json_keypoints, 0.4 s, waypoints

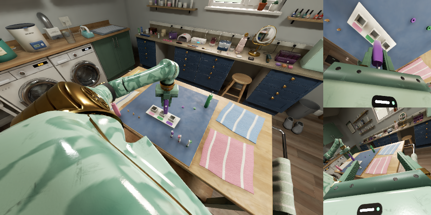R 311 -328 247, 70 71 -4, 69 -69 -23, 110. L 378 362 155, -1 0 -100, 73 -68 -1, 27. Base. Camera 89 60 600, 43 50 -75, 76 -65 0
{"right": {"points": [227.4, -413.9, 252.2, 266.7, -283.6, 261.7, 356.2, -373.3, 232.4]}, "left": {"points": [379.4, 361.4, 275.3, 395.3, 345.6, 155.0, 360.7, 377.6, 155.5]}, "base": [0.0, 0.0, 0.000]}

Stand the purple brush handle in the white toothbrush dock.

{"right": {"points": [227.4, -413.6, 252.0, 266.7, -283.2, 261.4, 356.2, -372.9, 232.1]}, "left": {"points": [395.8, 329.1, 270.7, 402.0, 311.7, 150.7, 389.0, 346.4, 150.7]}, "base": [0.0, 0.1, 0.000]}
